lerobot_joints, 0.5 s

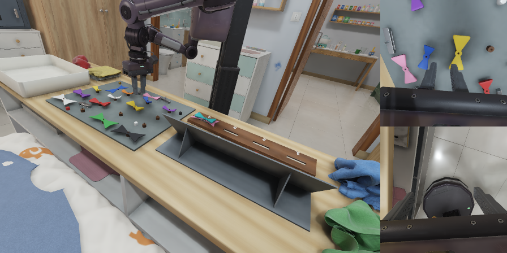R joints 5 0 -19 107 5 -112 30, 442 -110 835, 0 0 -100, -26 -96 0, 110. L joints 60 89 -78 117 -75 -8 72, 340 403 858, 0 0 -100, 70 71 0, 25. Torso joints 728. Base. Camera 184 1130 1157, -9 -84 -53, -99 3 12
{"right_j1.pos": 5.0, "right_j2.pos": 0.1, "right_j3.pos": -18.8, "right_j4.pos": 106.9, "right_j5.pos": 4.7, "right_j6.pos": -111.6, "right_j7.pos": 29.6, "right_grip.pos": 100, "left_j1.pos": 60.3, "left_j2.pos": 89.4, "left_j3.pos": -77.7, "left_j4.pos": 117.0, "left_j5.pos": -74.6, "left_j6.pos": -8.2, "left_j7.pos": 71.7, "left_grip.pos": 23, "t1.pos": 727.9, "forward.pos": 0.0, "left.pos": 0.0, "turn_left.pos": 0.0}

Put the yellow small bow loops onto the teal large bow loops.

{"right_j1.pos": 4.8, "right_j2.pos": 0.1, "right_j3.pos": -18.9, "right_j4.pos": 106.9, "right_j5.pos": 4.7, "right_j6.pos": -111.4, "right_j7.pos": 29.6, "right_grip.pos": 100, "left_j1.pos": 71.3, "left_j2.pos": 66.1, "left_j3.pos": -82.5, "left_j4.pos": 98.1, "left_j5.pos": -81.3, "left_j6.pos": -8.8, "left_j7.pos": 72.1, "left_grip.pos": 23, "t1.pos": 729.5, "forward.pos": 0.0, "left.pos": -0.3, "turn_left.pos": 0.0}
